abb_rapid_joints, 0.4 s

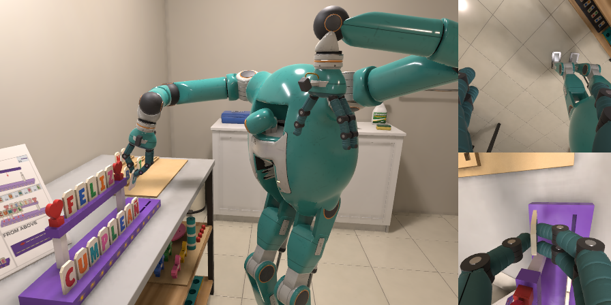R joints 80 49 -65 95 67 -96 -77, 531 -191 136, 21 -21 -95, -71 64 -30, 2, tips 0 -11 145, 12 9 146, -12 8 146. L joints 112 111 -78 131 -61 98 -45, 272 354 325, 0 0 -100, 0 -100 0, 126, tips 0 75 145, 12 -74 147, -12 -74 147. Torso joints 482. Base. Camera 849 827 488, -54 -80 -27, -83 56 0
T_ROB_R: MoveAbsJ [80.1,49.1,-65.1,95.0,67.3,-95.6,-77.2], vmax, fine, tool0;
T_ROB_R: g_MoveTo 1.8;
T_ROB_R: Set_thumb [0.0,-10.5,144.7];
T_ROB_R: Set_index [11.5,8.6,146.5];
T_ROB_R: Set_middle [-11.5,8.2,146.3];
T_ROB_L: MoveAbsJ [111.5,111.4,-77.7,130.5,-60.6,98.3,-45.1], vmax, fine, tool0;
T_ROB_L: g_MoveTo 126.1;
T_ROB_L: Set_thumb [0.0,75.1,145.4];
T_ROB_L: Set_index [11.5,-74.0,146.5];
T_ROB_L: Set_middle [-11.5,-74.0,146.5];
Set_torso [481.7];
Set_base [0.0,0.0,0.0];

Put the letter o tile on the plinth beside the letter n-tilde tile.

T_ROB_R: MoveAbsJ [82.9,36.8,-67.5,89.1,64.0,-97.4,-70.8], vmax, fine, tool0;
T_ROB_R: g_MoveTo 0.0;
T_ROB_R: Set_thumb [0.0,-3.3,141.7];
T_ROB_R: Set_index [11.5,2.5,143.8];
T_ROB_R: Set_middle [-11.5,2.7,144.1];
T_ROB_L: MoveAbsJ [111.6,111.4,-77.7,130.6,-60.5,98.3,-45.0], vmax, fine, tool0;
Set_base [-0.2,-0.1,0.0];
